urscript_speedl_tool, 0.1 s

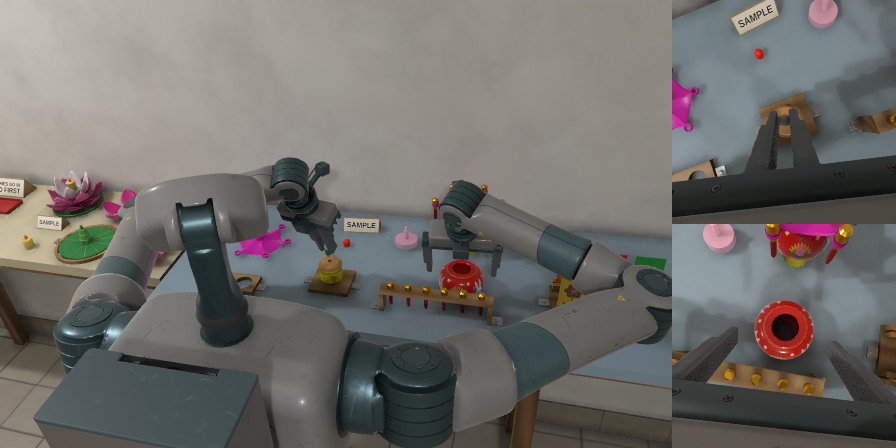R 211 832 1034, 9 91 41, 97 0 -23, 128. L -87 812 1123, 20 91 36, 87 0 -49, 16. Base. Camera 928, -5 56 83, 100 8 0

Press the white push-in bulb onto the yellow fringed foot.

speedl(in_tool([0.001, -0.002, 0.066, 0.00, 0.00, 0.00]), a=5) # right
rq_move(0) # right
speedl(in_tool([-0.017, 0.000, 0.035, 0.00, 0.00, 0.00]), a=5) # left
rq_move(255) # left
set_base([0.000, 0.000, 0.00])
